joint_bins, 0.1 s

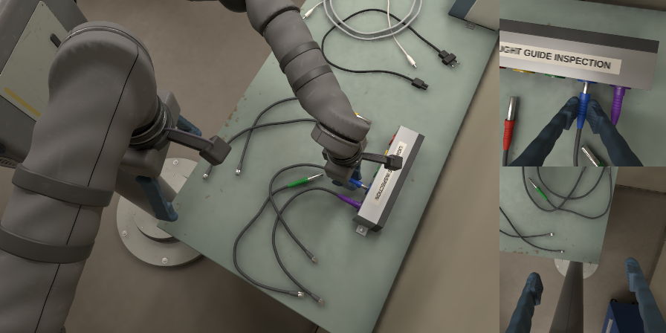R joints 111 40 -78 116 -112 132 -146, 391 -139 328, 0 0 -100, 0 -100 0, 124. L joints 87 4 -102 56 -123 82 -166, 700 3 39, 28 1 -96, -31 -95 -10, 11. Camera 570 -287 829, -13 33 -93, 98 21 -7

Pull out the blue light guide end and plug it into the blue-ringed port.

128 128 128 128 128 128 128 255 128 126 128 123 129 128 125 0
